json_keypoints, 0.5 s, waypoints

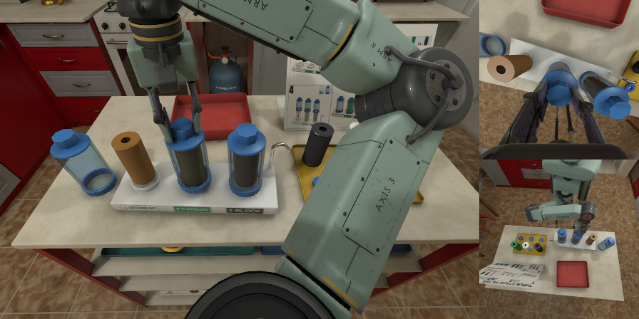R 519 190 214, 0 0 -100, 47 -88 0, 40. Base. Head 13 48. Camera 233 18 472, 65 15 -74, 22 -98 0
{"arm": {"points": [519.2, 190.7, 334.0, 505.1, 216.8, 213.9, 533.4, 163.7, 214.1]}, "base": [0.0, 0.0, 0.000], "head": [0.221, 0.838]}

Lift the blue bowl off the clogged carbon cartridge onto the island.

{"arm": {"points": [519.8, 189.1, 336.6, 498.1, 202.5, 216.7, 541.8, 177.6, 216.6]}, "base": [0.0, 0.1, 0.000], "head": [0.218, 0.836]}
